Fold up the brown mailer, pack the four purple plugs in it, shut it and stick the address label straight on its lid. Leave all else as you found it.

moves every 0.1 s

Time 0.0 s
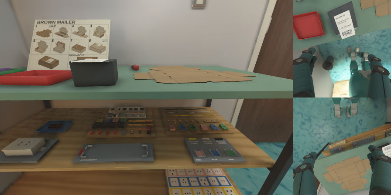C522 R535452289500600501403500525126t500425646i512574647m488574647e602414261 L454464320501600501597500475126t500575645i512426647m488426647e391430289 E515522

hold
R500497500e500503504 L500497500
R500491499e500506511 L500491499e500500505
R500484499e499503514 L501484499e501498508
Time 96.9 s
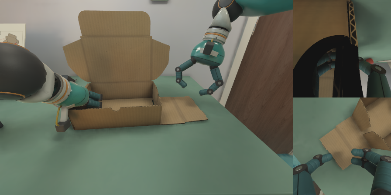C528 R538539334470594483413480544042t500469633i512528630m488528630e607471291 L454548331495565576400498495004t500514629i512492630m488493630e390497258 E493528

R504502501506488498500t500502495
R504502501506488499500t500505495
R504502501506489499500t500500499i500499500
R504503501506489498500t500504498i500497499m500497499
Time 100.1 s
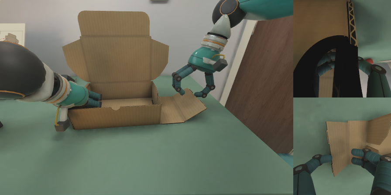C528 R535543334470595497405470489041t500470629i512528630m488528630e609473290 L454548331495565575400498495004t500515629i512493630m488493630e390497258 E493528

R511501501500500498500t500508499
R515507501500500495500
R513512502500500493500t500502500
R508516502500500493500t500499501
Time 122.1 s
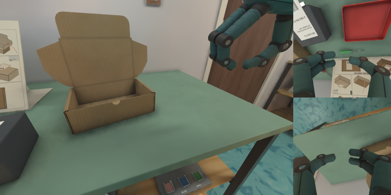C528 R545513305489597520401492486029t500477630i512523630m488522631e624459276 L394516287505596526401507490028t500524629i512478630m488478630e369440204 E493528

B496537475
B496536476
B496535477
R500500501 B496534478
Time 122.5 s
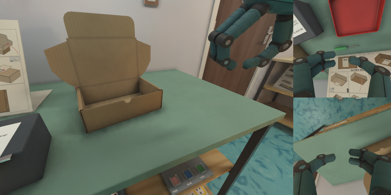C528 R545513305489597520401492486029t500477630i512523630m488522631e624459276 L394516287505596526401507490028t500524629i512478630m488478630e370440204 E493528

B496533479
B497530480
B497528481
B497526483
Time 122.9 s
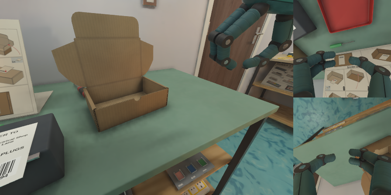C528 R545513305489597520401492486029t500477630i512523630m488522631e624459276 L394516287505596526401508490028t500524629i512478630m488478630e370440204 E493528

B497524485
B498521486
B498519487
B498516489
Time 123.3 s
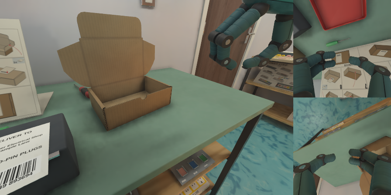C528 R545513305489597520401492486029t500477630i512523630m488522631e624459276 L394516287505596526401508490028t500524629i512478630m488478630e370440204 E493528

B498513492
B499510494
B499507495
B499504497
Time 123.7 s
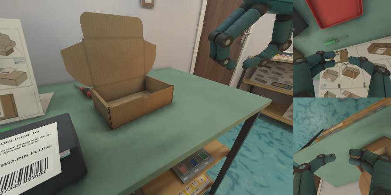C528 R545513305489597520401492486029t500477630i512523630m488522631e624459276 L394516287505596526401508490028t500524629i512478630m488478630e370440204 E493528

hold
hold
hold
hold
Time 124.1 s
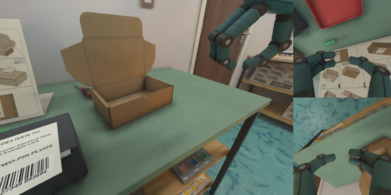C528 R545513305489597520401492486029t500477630i512523630m488522631e624459276 L394516287505596526401507490028t500524629i512478630m488478630e369440204 E493528

hold
Lt500500501i500500501m500499501
Lt500508508i500492508m500492508
Lt500525516i500475516m500474516
Lt500539516i500461516m500461516
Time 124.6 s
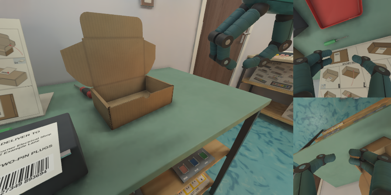C528 R545513305489597520401492486029t500477630i512523630m488522631e624459276 L394516287505596526401507490060t500539642i512462643m488461643e370440204 E493528

Lt500539508i500459508m500459508
Lt500528501
Lt500515498i500487498m500487498
hold
hold
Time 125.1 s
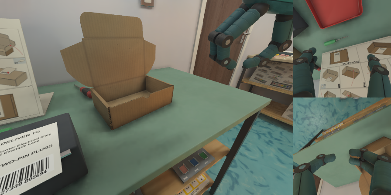C528 R545513305489597520401492486029t500477630i512523630m488522631e624459276 L394516287505596526401507490126t500575646i512427647m488427647e370440204 E493528

Ri500500501m500500501 Li500499500
Rt500492508i500508508m500508508
Rt500477516i500525517m500525516
Rt500463516i500539516m500539515
Rt500460507i500541507m500541507
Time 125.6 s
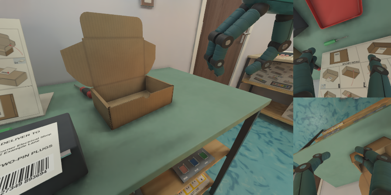C528 R545513305489597520401492486074t500455645i512546647m488546646e624459276 L394516287505596526401507490126t500576646i512426647m488426647e370440204 E493528

Rt500474501
Rt500484498i500513498m500514498
Ri500505499m500505499
hold
